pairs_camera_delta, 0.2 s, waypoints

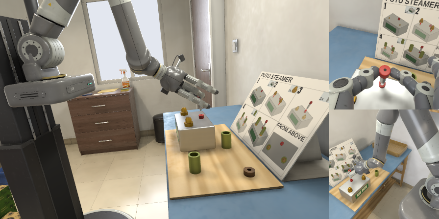R 139 -65 807, 84 42 35, 27 23 -93, 18, tips 0 -21 176, 30 96 176, 0 20 178, -30 95 177. Base. Camera 1179, -11 -96 -26

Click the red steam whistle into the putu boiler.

position x=+1 y=+14 z=+6 rotation rx=-2.3 ry=+0.5 rz=-0.9 grip=-14 thumb thumb_x=+0 thumb_y=+13 thumb_z=-5 index index_x=+0 index_y=+0 index_z=+0 middle middle_x=+0 middle_y=-20 middle_z=-8 ring ring_x=+0 ring_y=+0 ring_z=+0 | base forward=+0 left=+0 turn_left=+0.0
